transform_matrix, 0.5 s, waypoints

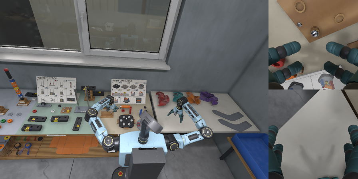R 378 -381 207, -1 0 -100, 65 76 -1, 112, tips 19 -66 131, 19 66 131, -19 66 131, -19 -66 131. L 607 232 40, 20 -12 -97, 50 87 -1, 34, tips 19 25 110, 19 -25 110, -19 -25 110, -19 25 110. Base. Camera -457 186 1236, 76 -12 -64, -7 -99 10
right matrix: -0.764 0.646 -0.006 0.378 0.646 0.764 -0.002 -0.381 0.003 -0.005 -1.000 0.207; gripper: 0.112; thumb: 0.019 -0.066 0.131; index: 0.019 0.066 0.131; middle: -0.019 0.066 0.131; ring: -0.019 -0.066 0.131
left matrix: -0.844 0.499 0.198 0.607 0.484 0.866 -0.122 0.232 -0.232 -0.007 -0.973 0.040; gripper: 0.034; thumb: 0.019 0.025 0.110; index: 0.019 -0.025 0.110; middle: -0.019 -0.025 0.110; ring: -0.019 0.025 0.110
base: 0.000 0.000 0.000

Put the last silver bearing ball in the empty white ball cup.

left matrix: -0.841 0.499 0.210 0.610 0.483 0.867 -0.125 0.234 -0.244 -0.004 -0.970 0.039; index: 0.019 -0.025 0.109; middle: -0.019 -0.026 0.110; ring: -0.019 0.026 0.110
